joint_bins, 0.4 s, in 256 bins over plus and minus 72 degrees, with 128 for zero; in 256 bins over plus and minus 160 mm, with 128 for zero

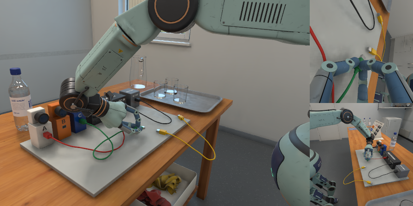R joints -20 73 58 140 -87 30, 505 33 58, -29 -76 -58, -91 3 41, 5, tips 0 -13 146, 3 2 141, -11 11 146. Torso joints 291. Base. Camera 95 548 389, 52 -78 -34, -82 -56 5

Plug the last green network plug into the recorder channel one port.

127 125 133 125 130 127 0 128 128 128 129 128 128 128 128 128 128 128 128 128
